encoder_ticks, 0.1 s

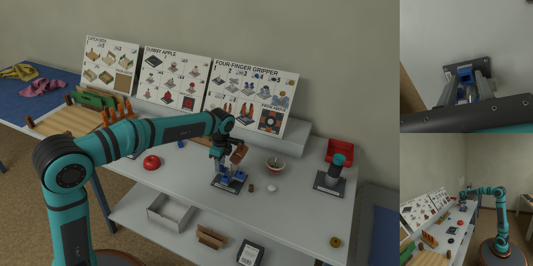R joints -48 7 101 0 72 67, 500 484 75, 0 0 -100, 34 94 0, 36. Base. Camera 563 -353 891, -13 78 -61, 99 15 -3
1505,2123,3198,2050,2867,2816,36,0,0,2048

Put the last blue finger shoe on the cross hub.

1466,2120,3164,2048,2911,2926,36,0,0,2048
